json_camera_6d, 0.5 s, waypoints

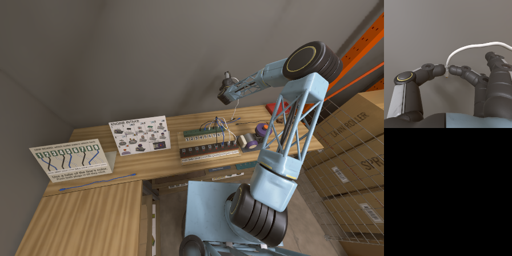R 308 -397 1030, 31 -69 66, 45 71 54, 5, tips 0 -17 158, 30 94 177, 0 12 161, -30 93 177. Base. Head 3 53. Camera 1005, 0 -60 -80
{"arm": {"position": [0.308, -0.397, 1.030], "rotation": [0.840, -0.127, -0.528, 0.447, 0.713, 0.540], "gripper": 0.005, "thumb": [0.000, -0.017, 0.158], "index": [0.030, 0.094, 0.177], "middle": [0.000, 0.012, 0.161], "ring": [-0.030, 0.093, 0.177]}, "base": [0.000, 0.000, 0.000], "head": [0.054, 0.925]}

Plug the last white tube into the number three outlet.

{"arm": {"position": [0.307, -0.399, 1.030], "rotation": [0.842, -0.133, -0.524, 0.449, 0.710, 0.543], "gripper": 0.000, "thumb": [0.000, -0.009, 0.154], "index": [0.030, 0.093, 0.177], "middle": [0.000, -0.003, 0.153], "ring": [-0.030, 0.093, 0.177]}, "base": [0.000, 0.000, 0.000], "head": [0.054, 0.925]}
